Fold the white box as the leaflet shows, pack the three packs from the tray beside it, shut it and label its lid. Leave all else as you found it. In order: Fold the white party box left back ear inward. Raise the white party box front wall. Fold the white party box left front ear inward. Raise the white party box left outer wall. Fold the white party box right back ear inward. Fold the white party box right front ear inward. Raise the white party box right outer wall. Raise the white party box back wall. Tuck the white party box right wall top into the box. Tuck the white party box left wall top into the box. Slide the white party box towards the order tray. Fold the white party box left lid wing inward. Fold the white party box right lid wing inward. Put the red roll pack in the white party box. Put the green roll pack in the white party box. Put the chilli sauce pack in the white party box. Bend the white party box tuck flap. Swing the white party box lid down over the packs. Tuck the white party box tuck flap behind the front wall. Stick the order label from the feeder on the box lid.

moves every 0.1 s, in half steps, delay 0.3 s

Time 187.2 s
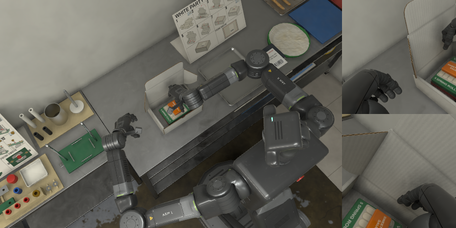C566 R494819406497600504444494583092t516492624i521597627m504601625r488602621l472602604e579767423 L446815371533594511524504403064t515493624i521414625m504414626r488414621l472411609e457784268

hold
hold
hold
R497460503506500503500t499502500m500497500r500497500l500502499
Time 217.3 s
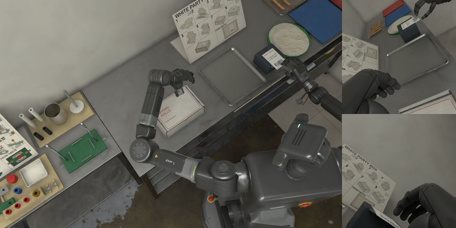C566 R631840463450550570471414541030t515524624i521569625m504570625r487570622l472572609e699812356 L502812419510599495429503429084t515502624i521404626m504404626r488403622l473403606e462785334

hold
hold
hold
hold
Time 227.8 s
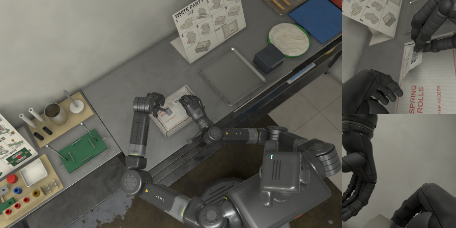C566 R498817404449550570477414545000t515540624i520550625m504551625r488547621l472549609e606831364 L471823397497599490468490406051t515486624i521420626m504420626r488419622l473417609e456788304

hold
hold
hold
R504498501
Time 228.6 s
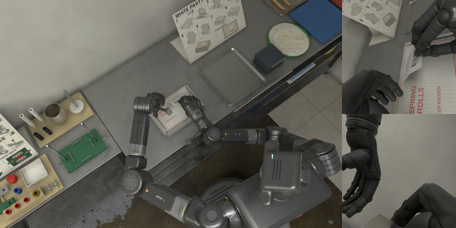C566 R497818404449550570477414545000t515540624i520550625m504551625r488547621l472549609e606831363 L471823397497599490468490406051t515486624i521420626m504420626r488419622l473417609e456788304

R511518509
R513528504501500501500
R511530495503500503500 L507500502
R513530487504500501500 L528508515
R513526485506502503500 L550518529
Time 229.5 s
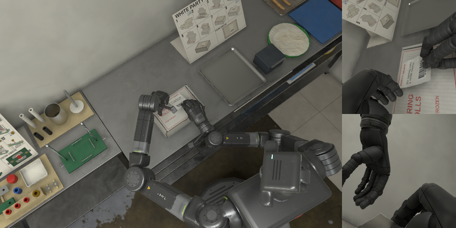C566 R501827403449547572479412542000t515540624i520550625m504551625r488547621l472549609e610834360 L477826401497599490468490406051t515486624i521420626m504420626r488419622l473417609e458789307

L532532519
L520532512501500501500
R503498500 L507530504
L504524501
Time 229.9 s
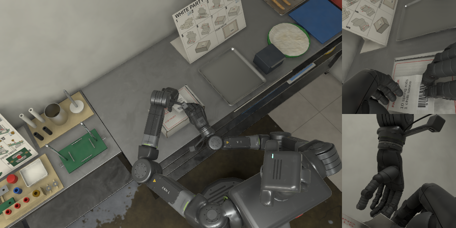C566 R502831401448542574482410539000t515540624i520550625m504551625r488547621l472549609e611835358 L488832408497599490468489406051t515486624i521420626m504420626r488419622l473417609e464792315

Ri500492497m500494496 L501514499
L501512496
Lm500497501
hold
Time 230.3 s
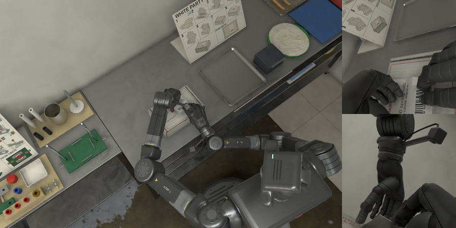C566 R502831401448542574482410539000t515539624i520550625m504551626r488547621l472549609e611835358 L489836409497600491468491406050t515486624i521421625m504422625r488419622l473417609e466794316

hold
Rt500506498i499497498m501497498 Li500498500m500496501
Rt500501500i499500500m500499500
Rt500499500i500501500m500501500r500501500l500501500
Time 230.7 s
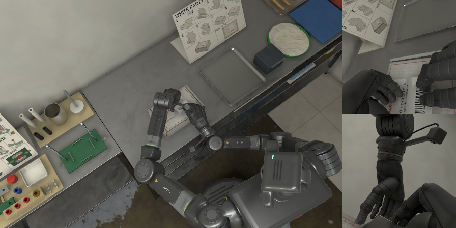C566 R502831401448542574482410539000t515539624i522550625m503551625r488547621l472549609e611835358 L489836409497600492468491406050t515486624i521421625m504422625r488419622l473417609e466795316

Rt500498500i501501500m500502500r500502500l500502500 Li500498500m501495501
Rt500498500i501502500m500502500r500503500l500503500
Rt500497500i500503500m500503500r500504500l500504500 Li499497500
Rt500490500i500512500m500510500r500513500l499510500 Li499497501m500495501
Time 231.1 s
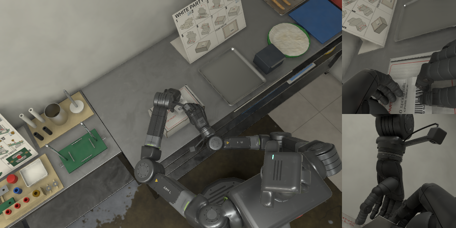C566 R502831401448542574482410539000t515538624i521551625m504552625r488547621l472549609e611835358 L489836409497600492468491406050t515486624i521421625m504421625r488419622l473417609e466795316

Rt500483500i500516500m500512499r500518501l500517500
Rt501481499i500515500m500513500r500513500 Lm500495501
Rt501485499r500510500l500510500
Rt501491499l501506500 Lm500496501
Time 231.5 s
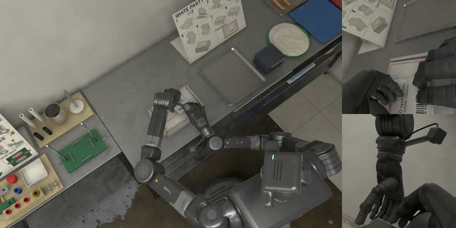C566 R502831401448542574482410539012t514531624i522558625m504559625r488556621l472557609e611835358 L489836409497600492468491406051t515486624i521420625m504420625r488419622l473417609e466795316

Rt501496500
Rt501499500r499501500
Rt501501500 Li500496500m500496502
Rt501502501
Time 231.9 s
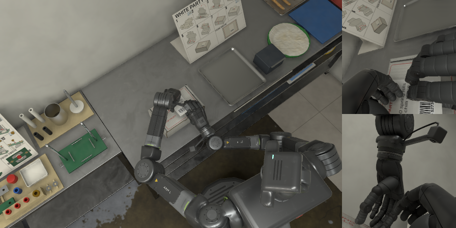C566 R502831402448542574482410538040t515515623i522570625m504569625r488570621l473571609e611835358 L490836409497600492468491406051t515486624i521421625m504419625r488419622l473417609e466795316

Rt501503501
R503498494t501503501 Li501496500
R506498492t501504500
R514498480t501503500
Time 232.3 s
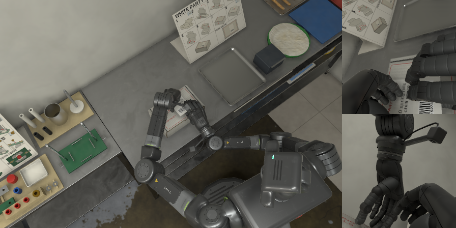C566 R502831401448542574482410539039t515516624i522570625m504569625r487570621l473572609e611835358 L490836409497600492468492406052t515486624i521420625m504419625r488419622l473417609e466795316

R525498468t501503500e521508493
R533500457499500499500e528510489 Lm499495502
R537502458497500497500t499502500
R540512472492498491500t499502500 Li499498501
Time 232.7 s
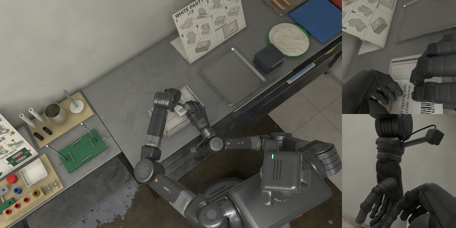C566 R504832399448542574482410539035t516520625i522570625m504569625r487570621l473572609e612836358 L490836409497600492467492406051t515486624i522419625m505421625r488419622l473417609e466795316

R543524489483494483500t499502500 Li499500500
R547534499479494476500 Li499500500
R545536501478494474500 Lm499495501
R532534505478494477500 Li500501500
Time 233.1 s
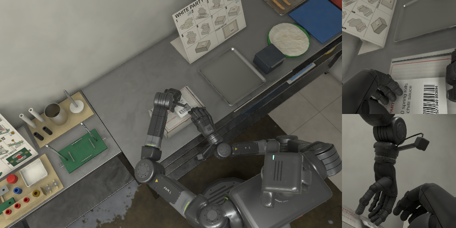C566 R511833392449547572477412542032t515523624i522570625m504569625r487570621l473572609e619838355 L490836409497600492467492406052t515486624i521418626m504420625r488419622l473417609e466795316

R511532511479496481500e510490519
R496528515482498484500 L499512496
R490522515486500488500 L499510493
R493514510490500493500i499500500 L504510487i500502500m500494501
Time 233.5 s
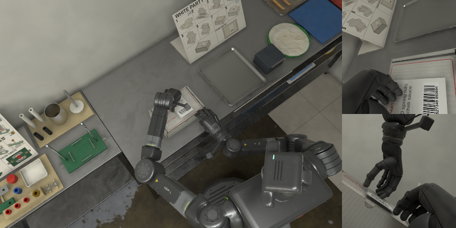C566 R519842392456567559460426555031t515524624i522570625m504569625r487570621l473572609e629837357 L490836409497600492468491406052t515486624i521418625m504420625r488419622l473417609e466795316

L512510480
Rm501504502 L519510473m501498501e489502486
Rm501505502 L520510469
Ri500502501 L522510468m501501501
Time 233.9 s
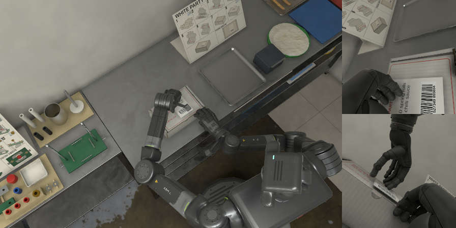C566 R518845393460574554456432559029t515524624i521569625m504566624r487570621l473572609e627836359 L491836407496600492468491406053t515486624i521420625m503416625r488419622l473417609e466795314

Rm500506503 L522512465i501501500m501502501
R496504507 L522512465m501503501
Rm500507503 L522512465m501504501
L523510466m501504500
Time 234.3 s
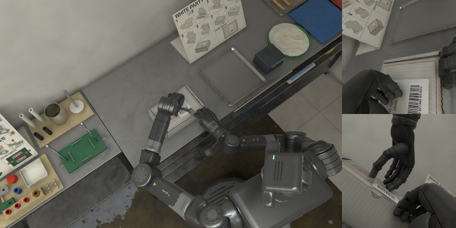C566 R519845393460574554456432559029t515524624i521569625m504567624r487570621l473572609e627836359 L494836402496600492468492406054t515486624i520420625m503415626r488419622l473417609e463796311

Rm500506502 L523510466m501504500
L520510469
Ri500500499m500506501 L515508475
L509508483
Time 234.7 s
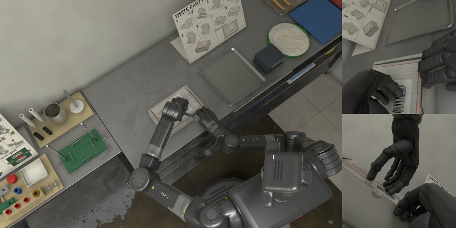C566 R518845393460574554456433559031t515524624i521570626m504569626r487570621l473572609e627836359 L499837396496600492468491406052t515486624i521420625m504419626r488419622l473417609e462797307

Ri500499500
hold
Lm501499501
hold
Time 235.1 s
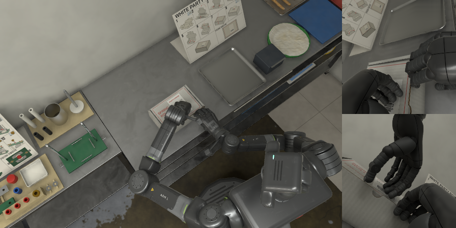C566 R518845393460574554456433560031t515524624i521570625m504570625r487570621l473572609e627836359 L502837392496600492468491406051t515486624i521420625m504421625r488419622l473417609e461798305

L500500500500500500500
Lm500498501
L500500500
hold
Rm500502501 Lm500498500
L500498500500500500500
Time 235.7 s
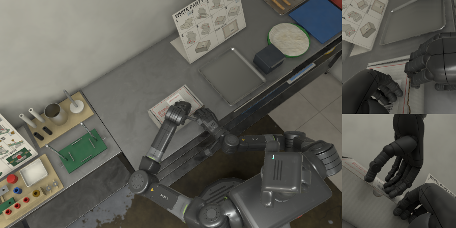C566 R518846394460574554456433560032t515524624i521569626m504572626r487570621l473572609e627836359 L502837392496600492468492406051t515486624i521420625m505421626r488419622l473417609e461799305

Rm501501501 Lm500498500
Rm501500500 Lm500498500
L501498499
R503498497t500498500i500503500m500502499r500503500l500503500 Lt500503500i500497500m500496500r500498500l500498500
R511490489t500492500i500508500m500509499r500508500l500508500 Lt500508500i500491500m500490500r500492500l500495500
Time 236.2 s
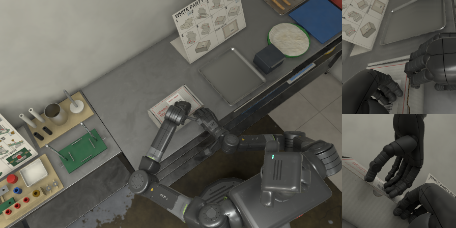C566 R518846394460574554456433560032t515524624i521569626m504572626r487570621l473572609e627836359 L502837393496600492468492406051t515486624i521420625m504420625r488419622l473417609e461799305

R523478483t500487500i500513500m500514499r500513500l500512500 L501496499t500512500i500488500m500488500r500488500l500492499
R541458505499488499500t500484500i500516500m500515500r501514500l500513500 L501488496496500501500m500488500
R559444535497476497500t500485500i500515500m499513500r500515500l500512499 L499476493494500500500m500491500
R568436556497468497500e603418581 L483464488499500499500m500498500l500498500
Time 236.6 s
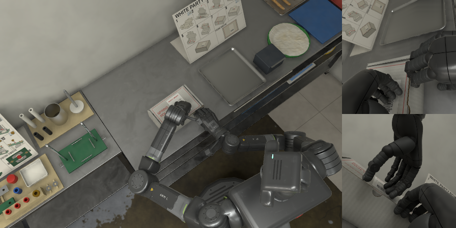C566 R519845393460574554456433560042t515519625i521575626m505577625r487575621l473577609e628836359 L502837393497600492468492406062t515491624i521414625m504414625r488414622l472413609e461798305

R567436563494466497500r500506500e605400579 L462460478504498499500m500502500
R560438570494470494500t500498500m500501500l500503499e594388574 L435460465507496499500m500504500l500498500
R551442576493474493500 L419460454507494499500l500498499
R544446583493476490500 L407460448509494497500
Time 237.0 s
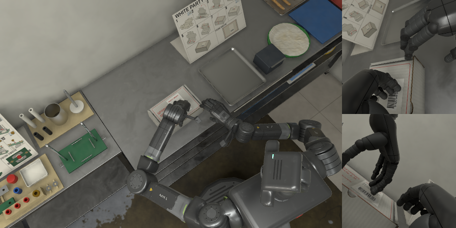C566 R530834400454576546445435552074t515503625i521591626m504592625r487592622l473592608e642827368 L499832391497600491468490406077t515499624i521408625m504404625r488407622l472408608e459796305

R541448585493476490500 L407460448509496497500
R532458567493482493500 L409462449509496497500
R523472547496488496500 L407462451506494497500
R511488520 L409462449506494497500
